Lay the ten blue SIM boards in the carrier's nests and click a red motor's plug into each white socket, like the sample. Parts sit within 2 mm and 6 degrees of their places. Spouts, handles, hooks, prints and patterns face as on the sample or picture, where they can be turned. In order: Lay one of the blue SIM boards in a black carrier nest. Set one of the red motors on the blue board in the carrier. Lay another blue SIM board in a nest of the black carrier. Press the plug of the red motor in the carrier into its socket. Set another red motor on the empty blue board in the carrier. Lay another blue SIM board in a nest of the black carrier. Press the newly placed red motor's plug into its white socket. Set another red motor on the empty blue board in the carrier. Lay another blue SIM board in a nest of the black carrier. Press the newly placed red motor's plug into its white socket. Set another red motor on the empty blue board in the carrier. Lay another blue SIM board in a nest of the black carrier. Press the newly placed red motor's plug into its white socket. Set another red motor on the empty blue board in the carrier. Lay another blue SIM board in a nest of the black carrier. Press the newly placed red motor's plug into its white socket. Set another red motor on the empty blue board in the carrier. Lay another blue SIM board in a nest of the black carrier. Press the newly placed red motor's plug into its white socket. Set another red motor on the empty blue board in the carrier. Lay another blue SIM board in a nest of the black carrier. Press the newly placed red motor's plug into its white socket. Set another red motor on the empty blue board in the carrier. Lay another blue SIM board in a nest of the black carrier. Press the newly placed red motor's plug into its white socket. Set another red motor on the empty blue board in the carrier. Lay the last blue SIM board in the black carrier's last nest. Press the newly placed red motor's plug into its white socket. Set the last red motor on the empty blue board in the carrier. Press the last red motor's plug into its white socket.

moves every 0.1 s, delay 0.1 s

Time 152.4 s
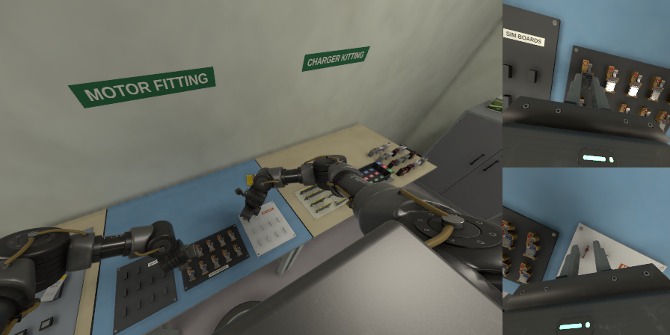C545 R489692356478597510543500590026e561600345 L428692309486595527590501544018e386591276

R499507499 L501507500
R499506500 L500506500500501500500
R500505500 L501505500
L500503499
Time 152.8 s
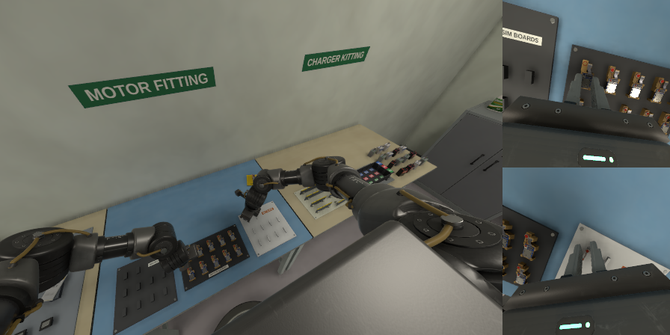C545 R489695355478597510541500591016e561601345 L428695309486595527590501544018e387592276

hold
hold
hold
R500500500500500500491 L500500500500500500510
hold
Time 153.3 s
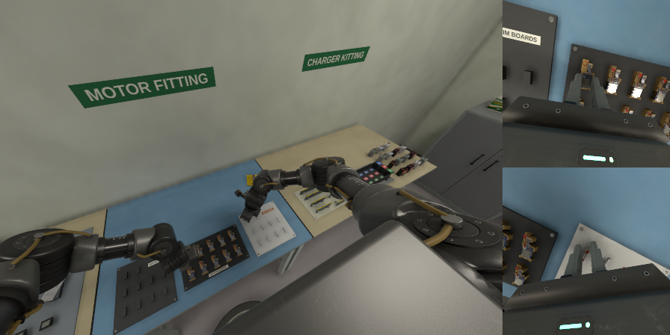C545 R489695356478597510541500591016e561601345 L428695309486595527590501544018e387592276

hold
R500500500500500500497
hold
hold
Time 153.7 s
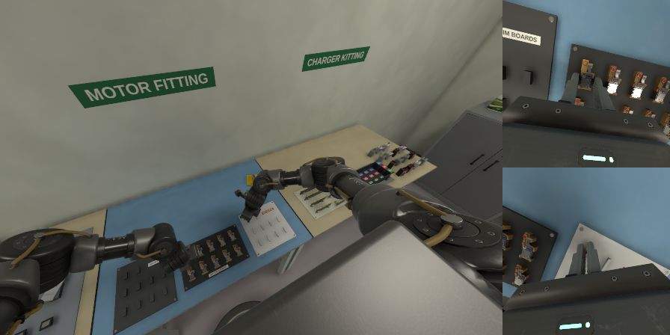C545 R489695356478597510541500591005e561601345 L428695309486595527590501544028e387592276

R500500500500500500507 L500499500
R500499500 L500495500
R500498500 L499487500
R500494500 L497465497
R500490499 L493444494e483463506
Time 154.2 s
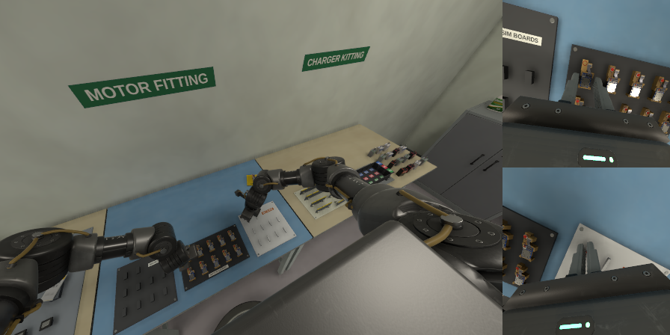C545 R489695356478597510541500591006e561601345 L428692308486595527590501544028e386589277

R495488496 L486442489e478460502
R487489492 L480454485e476465496
R475491485500499500500 L474472480e472478486
R465493480500498500500 L470485478e471485480
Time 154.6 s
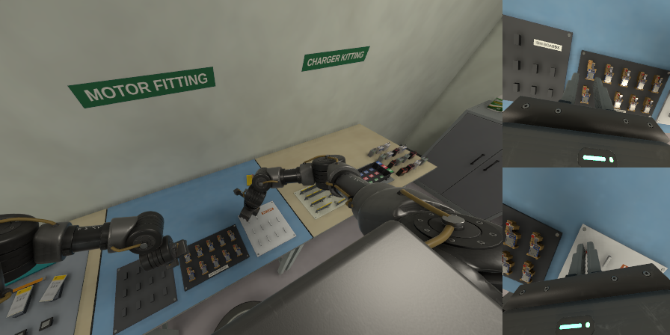C545 R486690354478597510541500591006e557599346 L422671304486595528590500544028e376575275

R457496475500497499500 L468495475
R453497472500497499500e454505495 L469499475
R451498470500497500500e451505492 L470500476
R450499470500497500500e450505489 L470500476
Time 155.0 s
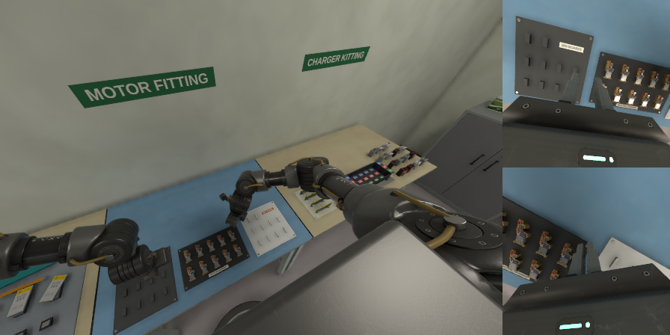C545 R469689344478597509538500593006e541602344 L410669294486595527590501544028e365573264

R450500469500497500500e449505485 L470500476
R450500470500497500500e450504482 L470500476
R450500470e451502480 L470500476
R450500470500498500500 L470501476
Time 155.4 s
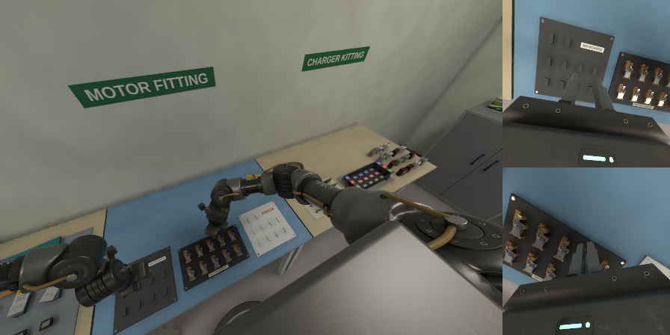C545 R449689332478597508534500594006e520603337 L398669285486595527590501544028e354572248

R450501470500497500500 L470503476
R451503471500497501500 L471506477
R457506474500498501500 L474507480
R466507479501498500500 L480507484
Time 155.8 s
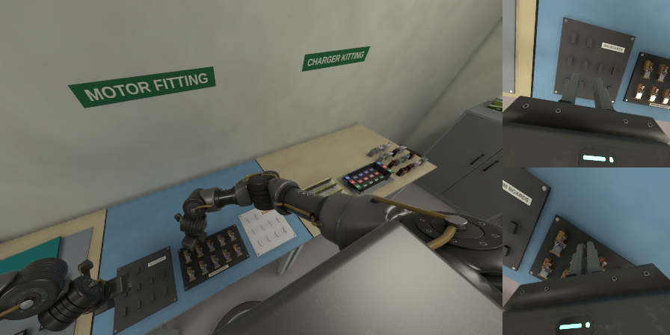C545 R429690320477597507531500595006e502603325 L387671276486595527590501544028e347572230

R478506487 L487505489
R488505492500499501500 L493503494
R496503498
L500500500
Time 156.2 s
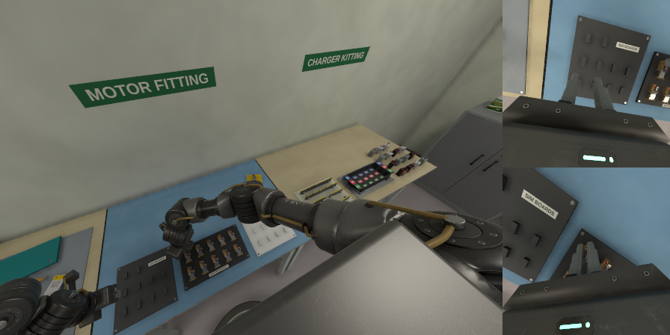C544 R421692315477597507529500596006e495604319 L382673272486595527590500544028e345572223

hold
hold
hold
hold
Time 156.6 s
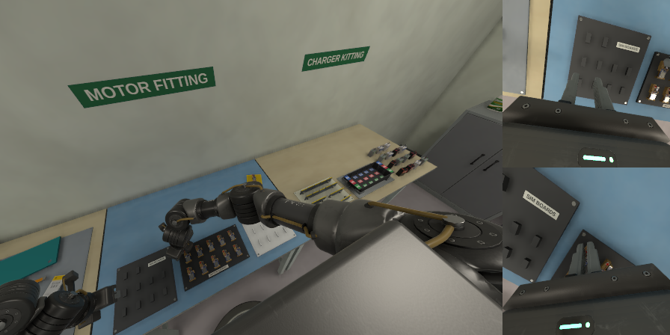C545 R421692315477597507529500596006e495604319 L381673272486595527590501544028e345572223

hold
hold
hold
hold
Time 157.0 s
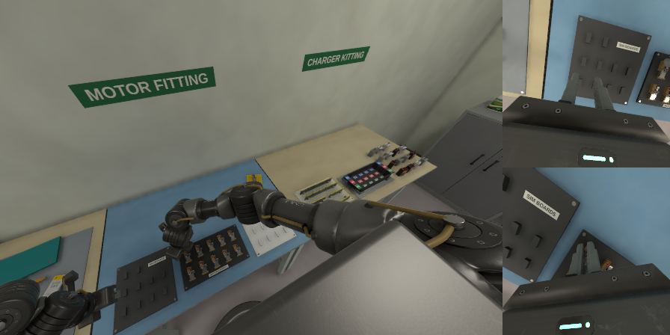C545 R421692315477597507529500596006e495604319 L381673272486595527590501544028e345572223

R500500500500501500500
R500501500500502500500
R500502499
R500502499
R500502500
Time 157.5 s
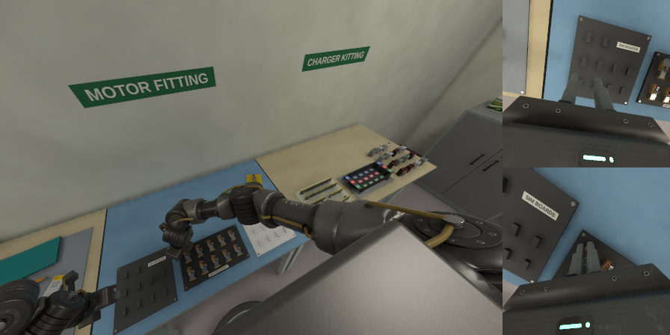C545 R421693315477597507531500595006e495604318 L381673272486595527590501544028e345572223

hold
R500501500
hold
hold
hold
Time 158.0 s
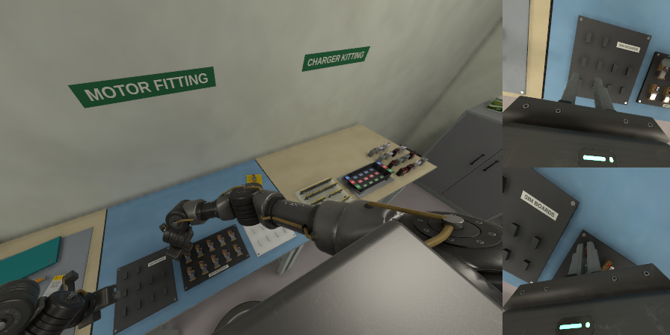C545 R421693315477597507531500595006e495604318 L381673272486595527590501544028e345572223

R500500500500500500520
hold
hold
hold
hold
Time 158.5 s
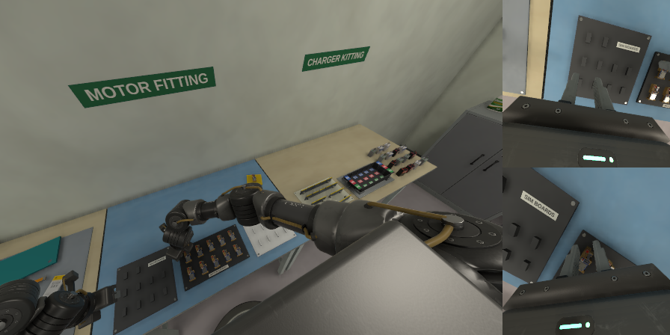C545 R421693315477597507531500595026e495604318 L381673272486595527590501544028e345572223

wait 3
R503499500
R506498500
R509498499
R510500499
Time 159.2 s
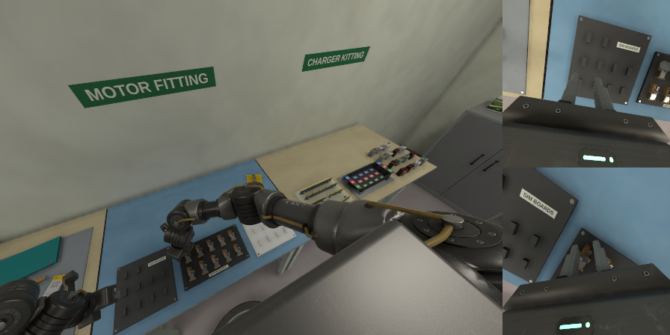C545 R423693315477597507531500595026e497605320 L381673272486595527590501544028e345572223

R507501499
R504503500
R501507499e497500498
R500511500
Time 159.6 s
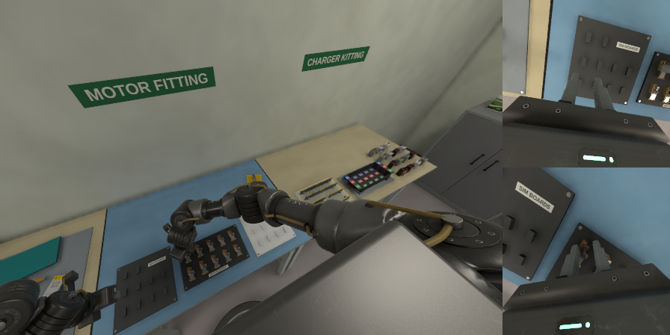C545 R425694314477597507531500595026e498605321 L381673272486595527590501544028e345572223

R500511500
hold
hold
hold
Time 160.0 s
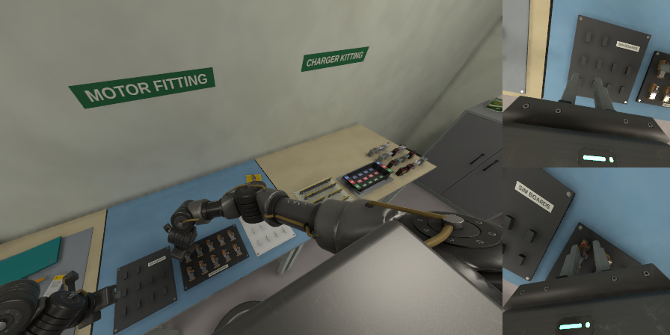C544 R424694315476597507531501595026e497605321 L381673272486595527590501544028e344572223

R500501500
R501489499
R502465495
R506443491
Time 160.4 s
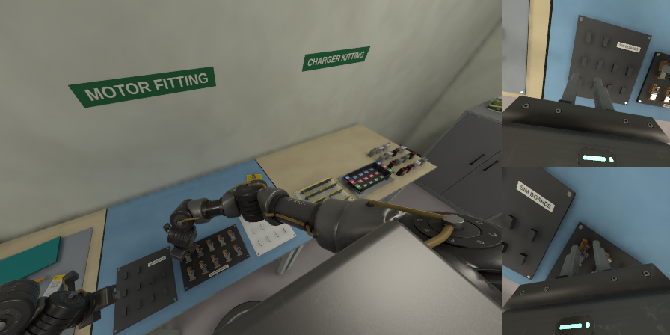C545 R425689313477597507531501595026e500603323 L382673272486595527590500544028e345572223

R511441483e501479517
R516455476e497477514
R520473468e495479510
R523487464e494482507
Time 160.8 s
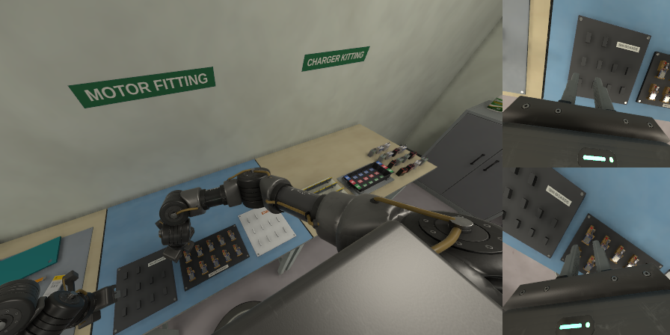C545 R430670305476597508531500595026e499596329 L381673272486595527590501544028e345572223

R524500462e492487502
R524507463e490490498
R522509467e489492495
R518507473e490493495
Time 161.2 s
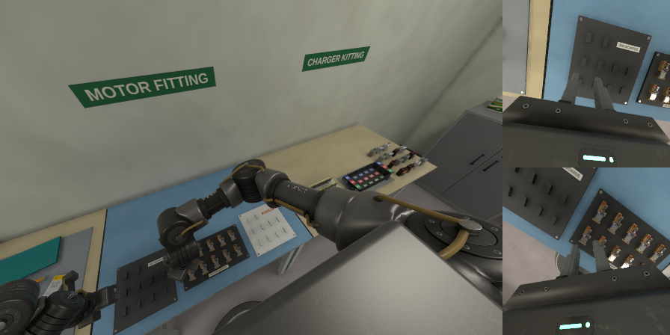C545 R440672291476597508531500595026e496591329 L381673272486595527590501544028e345572223

R512504483e493496496
R507502490
hold
hold
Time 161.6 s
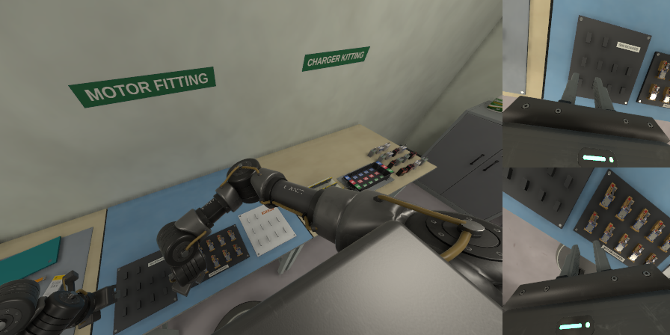C545 R443673286477597507531500595026e494590328 L382673272486595527590501544028e345572223

hold
hold
hold
hold
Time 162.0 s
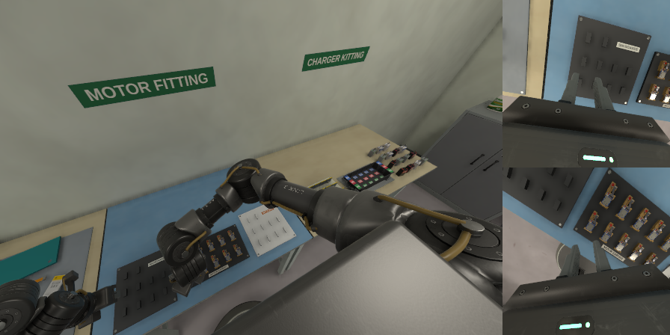C545 R443673286477597507531500595026e494590328 L381673272486595527590501544028e345572223

hold
hold
hold
hold
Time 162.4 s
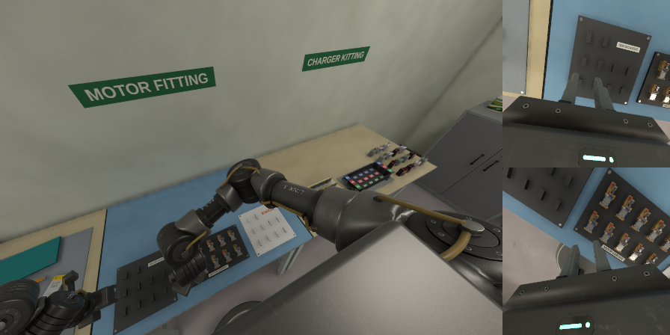C545 R443673286477597507531500595026e494590328 L381673272486595527590501544028e345572223

done
